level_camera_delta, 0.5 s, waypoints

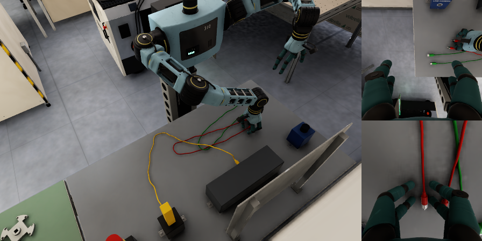R 288 951 673, 0 100 0, -45 0 89, 27, tips 18 -21 132, 19 22 131, -19 21 131, -19 -21 131. L 448 684 832, 0 100 0, -84 0 -54, 112, tips 19 66 131, 19 -66 131, -19 -66 131, -19 66 131. Base. Camera 966, -5 79 61, 100 6 0

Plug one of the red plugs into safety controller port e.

R500504500500500500482t500511500i500492501m500492500r500510500 L501501500 B500500500
